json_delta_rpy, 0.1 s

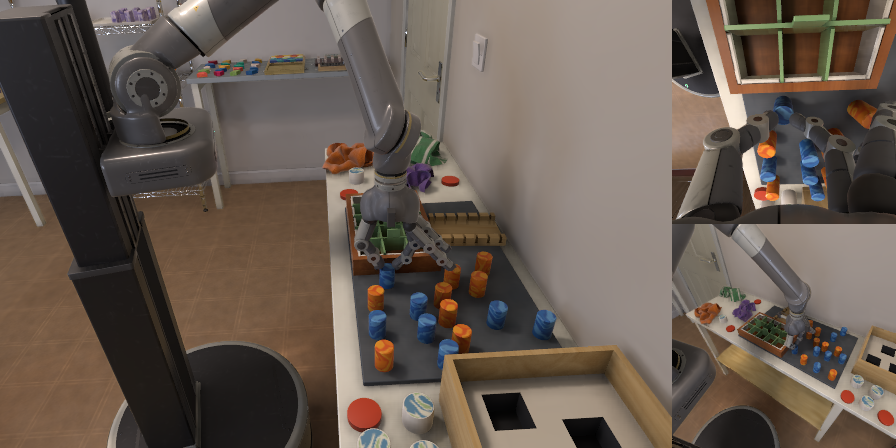R 475 -236 899, 0 0 -100, 95 -31 0, 14, tips 0 -20 176, 30 121 160, 0 18 178, -30 121 160. Camera 198 -930 1453, 20 82 -53, 97 -26 -4

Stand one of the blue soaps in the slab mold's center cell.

{"arm": {"position": {"x": -0.1, "y": -0.1, "z": 0.5}, "grip": 0.07, "thumb": {"thumb_x": 0.0, "thumb_y": 1.3, "thumb_z": 0.1}}}
